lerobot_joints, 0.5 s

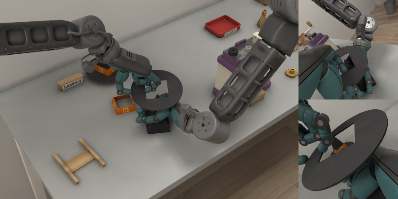R joints -20 12 -78 54 68 68 31, 76 27 38, 46 79 -41, 86 -50 0, 13, tips 15 19 124, 21 47 125, 4 47 126, -12 86 121. L joints 0 45 -77 116 -135 41 126, 69 37 118, -3 -7 -100, 35 93 -8, 20, tips 17 -22 106, 17 -70 108, 6 -44 67, -10 -42 60. Torso joints 701. Base. Camera -629 335 826, 65 -31 -69, -43 -90 0
{"right_j1.pos": -19.6, "right_j2.pos": 12.0, "right_j3.pos": -78.3, "right_j4.pos": 54.1, "right_j5.pos": 68.4, "right_j6.pos": 67.6, "right_j7.pos": 30.6, "right_grip.pos": 14, "right_thumb_x.pos": 15.2, "right_thumb_y.pos": 18.9, "right_thumb_z.pos": 123.9, "right_index_x.pos": 20.9, "right_index_y.pos": 47.2, "right_index_z.pos": 124.6, "right_middle_x.pos": 3.9, "right_middle_y.pos": 47.2, "right_middle_z.pos": 125.5, "right_ring_x.pos": -12.2, "right_ring_y.pos": 85.9, "right_ring_z.pos": 121.3, "left_j1.pos": 0.2, "left_j2.pos": 45.1, "left_j3.pos": -76.6, "left_j4.pos": 115.5, "left_j5.pos": -135.3, "left_j6.pos": 40.8, "left_j7.pos": 126.2, "left_grip.pos": 21, "left_thumb_x.pos": 16.5, "left_thumb_y.pos": -21.9, "left_thumb_z.pos": 106.4, "left_index_x.pos": 16.9, "left_index_y.pos": -70.4, "left_index_z.pos": 107.7, "left_middle_x.pos": 6.3, "left_middle_y.pos": -43.9, "left_middle_z.pos": 67.1, "left_ring_x.pos": -10.2, "left_ring_y.pos": -41.7, "left_ring_z.pos": 60.4, "t1.pos": 701.2, "forward.pos": 0.0, "left.pos": 0.0, "turn_left.pos": 0.0}

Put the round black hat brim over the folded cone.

{"right_j1.pos": -19.6, "right_j2.pos": 12.0, "right_j3.pos": -78.4, "right_j4.pos": 53.9, "right_j5.pos": 68.4, "right_j6.pos": 67.7, "right_j7.pos": 30.8, "right_grip.pos": 12, "right_thumb_x.pos": 15.1, "right_thumb_y.pos": 20.9, "right_thumb_z.pos": 124.3, "right_index_x.pos": 20.7, "right_index_y.pos": 46.9, "right_index_z.pos": 124.4, "right_middle_x.pos": 3.9, "right_middle_y.pos": 47.2, "right_middle_z.pos": 124.6, "right_ring_x.pos": -12.3, "right_ring_y.pos": 85.7, "right_ring_z.pos": 121.3, "left_j1.pos": 3.6, "left_j2.pos": 45.0, "left_j3.pos": -80.5, "left_j4.pos": 107.8, "left_j5.pos": -120.9, "left_j6.pos": 31.7, "left_j7.pos": 113.9, "left_grip.pos": 18, "left_thumb_x.pos": 16.0, "left_thumb_y.pos": -23.0, "left_thumb_z.pos": 105.6, "left_index_x.pos": 17.3, "left_index_y.pos": -67.2, "left_index_z.pos": 106.6, "left_middle_x.pos": 6.3, "left_middle_y.pos": -44.6, "left_middle_z.pos": 66.4, "left_ring_x.pos": -10.2, "left_ring_y.pos": -41.7, "left_ring_z.pos": 60.5, "t1.pos": 701.4, "forward.pos": 0.0, "left.pos": -0.1, "turn_left.pos": 0.0}
